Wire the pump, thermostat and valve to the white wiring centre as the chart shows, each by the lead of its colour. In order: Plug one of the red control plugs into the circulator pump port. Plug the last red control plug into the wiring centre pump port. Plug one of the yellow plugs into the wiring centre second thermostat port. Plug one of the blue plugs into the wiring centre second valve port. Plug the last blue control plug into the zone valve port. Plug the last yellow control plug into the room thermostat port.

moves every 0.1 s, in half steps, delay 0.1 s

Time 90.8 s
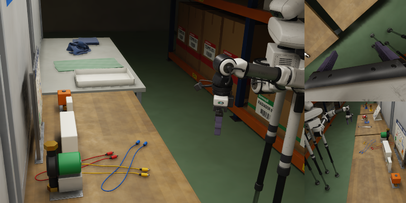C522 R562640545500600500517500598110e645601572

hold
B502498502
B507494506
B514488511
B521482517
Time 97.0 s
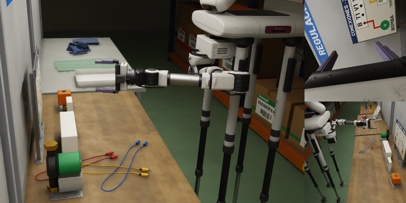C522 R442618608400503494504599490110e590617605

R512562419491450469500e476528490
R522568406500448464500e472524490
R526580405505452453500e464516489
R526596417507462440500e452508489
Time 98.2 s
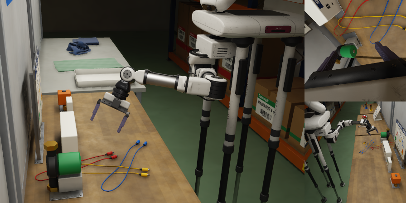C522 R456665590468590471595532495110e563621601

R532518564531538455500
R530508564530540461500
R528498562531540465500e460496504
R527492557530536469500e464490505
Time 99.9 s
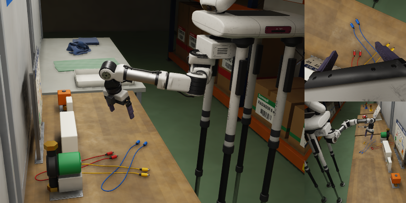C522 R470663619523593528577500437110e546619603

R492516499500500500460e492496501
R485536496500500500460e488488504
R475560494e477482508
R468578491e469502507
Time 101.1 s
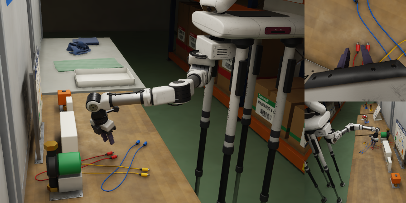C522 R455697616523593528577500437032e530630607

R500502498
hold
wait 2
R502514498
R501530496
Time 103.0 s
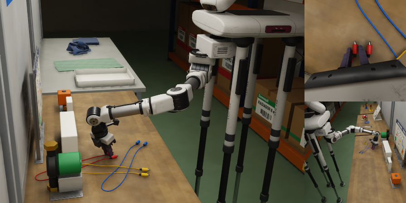C522 R455712614523593528577500436014e529638608

hold
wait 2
R502486500500498500500
R502466498500494500500
R498454490500482500500
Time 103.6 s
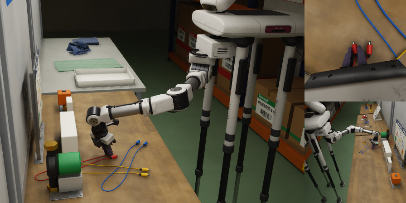C522 R455710614523593528577500436014e530636607

R497460482500470498500
R497468478500462500500e515484492
R497474478500460500500e519484493
R497476478500460500500e521486493
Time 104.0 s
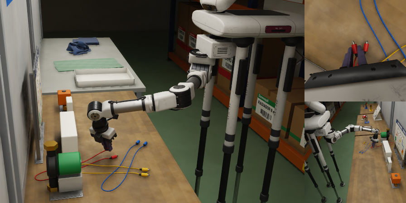C522 R455703611517593531589500454014e534633606

R496474476500458500500
R499480478500458500500
R496478476500460500500
R498484474500460500500
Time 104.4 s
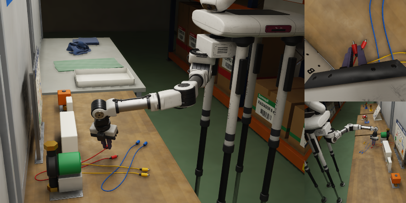C522 R454698606507593535598500481014e538632605

R498488472500460500500
R499494470500458502500
R499498468500460502500
R501500467500460500500
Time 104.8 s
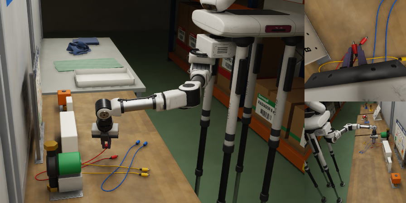C522 R454696600496593536600500510014e543632603

R499500468500460500500
R499500468500458500500
R501500465500458500500
R501500465500460500500
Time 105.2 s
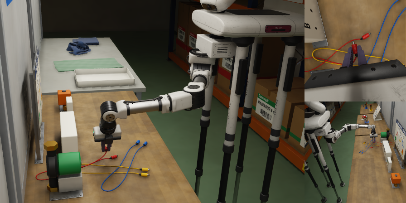C522 R454696594487593534593500537014e547633602

R501500465500460500500
R499500468500460500500
R499500468498460500500
R499500468498460500500
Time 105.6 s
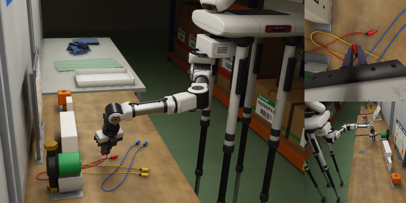C522 R454696587478593529579500562014e551633601

R501500465500460500500
R501500465500458500500
R501500465500458500500
R499500468500460500500
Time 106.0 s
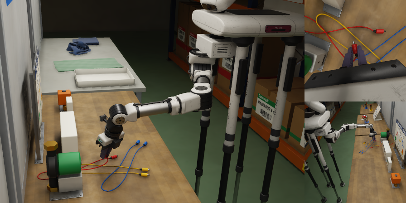C522 R454696580471593521558500582014e555633601

R501500465500460500500
R501500465500460500500
R501500465498460500500
R499500468498458500500e498436502
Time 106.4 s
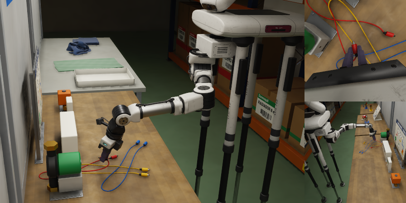C522 R454696573466593512533500594014e557632601

R501500467500458500500e494432503
R501496465500460500500e497454505
R501502467500460500500e498486502
R498502464500460500500e490488502
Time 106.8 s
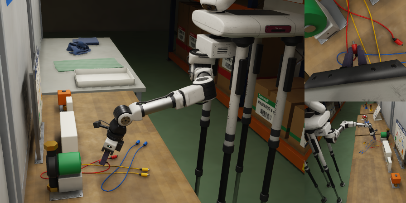C522 R454696567464593502505500600014e556623601

R494506462500462500500e482490503
R479514457500468500500
R464524453498476500500
R463528457498486500500
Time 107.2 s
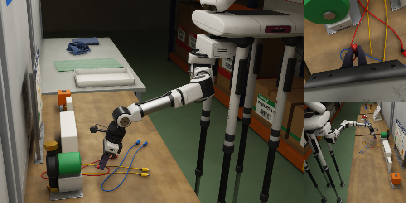C522 R451697558465593493480500598014e549624602

R469524468
R483512482500498500500
hold
hold
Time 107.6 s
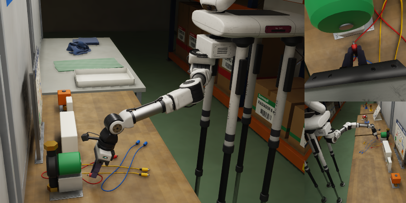C522 R446701553465593491476500597014e542628603

R500500500
hold
R494502501
R484502500
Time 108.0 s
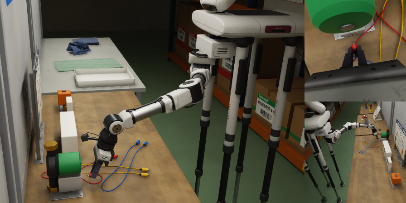C522 R446701553465593491476500597014e542628603

R478502499
R480500499
R484500498
R487498496
